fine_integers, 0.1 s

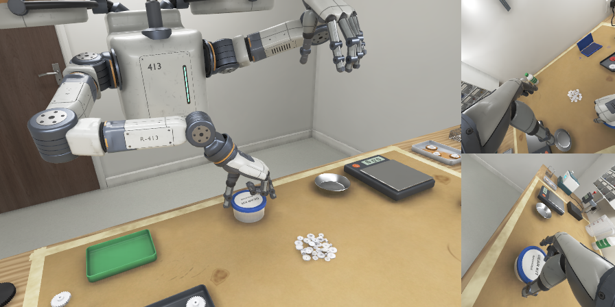R 386 90 43, 0 -1 -100, 17 99 -1, 69, tips 15 -10 123, 15 104 124, 6 44 74, -10 41 66, -21 39 60. L 435 234 344, 0 0 -100, -100 0 0, 96, tips 15 12 123, 21 -106 124, 4 -106 125, -13 -107 122, -28 -104 102. Camera 926 -177 444, -84 35 -42, 41 91 -6
38591,8965,4285,2632,31265,-145,6865,1503,-993,12344,1494,10379,12412,648,4365,7405,-976,4057,6607,-2149,3885,5951,43451,23353,34402,22226,-22198,14,9600,1505,1200,12308,2109,-10566,12423,400,-10619,12530,-1254,-10691,12154,-2814,-10436,10222

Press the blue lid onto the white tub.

38591,8865,5185,2633,31265,-144,6918,1521,-1050,12366,1449,10428,12409,649,4366,7417,-981,4067,6547,-2126,3879,5951,43450,23357,34400,22231,-22195,14,9600,1505,1200,12308,2109,-10566,12424,400,-10619,12530,-1254,-10691,12154,-2814,-10436,10222
